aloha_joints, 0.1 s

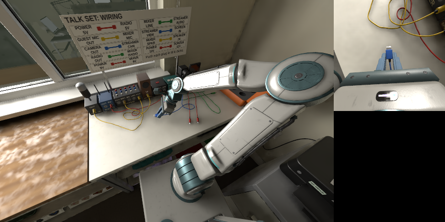R joints 89 34 94 134 -8 40 -69, 403 37 45, 12 48 -87, 97 -23 1, 18. Torso joints 319. Base. Camera -2 125 548, 62 -21 -75, -32 -95 0
[1.561, 0.586, 1.639, 2.333, -0.137, 0.695, -1.203, 0.16, 0.319, 0.000, 0.000, 0.000]

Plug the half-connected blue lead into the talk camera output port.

[1.680, 0.574, 1.774, 2.254, -0.093, 0.814, -1.171, 0.00, 0.319, 0.000, 0.000, 0.000]
